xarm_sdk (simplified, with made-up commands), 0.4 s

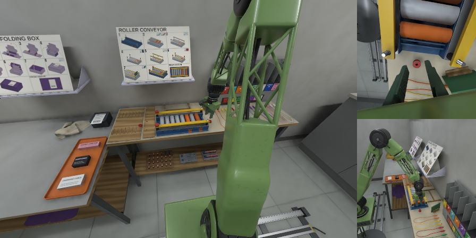R 651 -134 64, 0 1 -100, 93 37 1, 39. Base. Camera 24 182 627, 74 -11 -66, -15 -99 0
arm.set_servo_cartesian([650.6, -134.4, 64.5, 179.6, -0.5, 112.0])
arm.set_gripper_position(318)
base.move(0.0, 0.0, 0.0)

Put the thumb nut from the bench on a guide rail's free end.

arm.set_servo_cartesian([654.2, -155.9, 47.7, 180.0, 0.1, 119.3])
base.move(0.0, 0.1, 0.0)
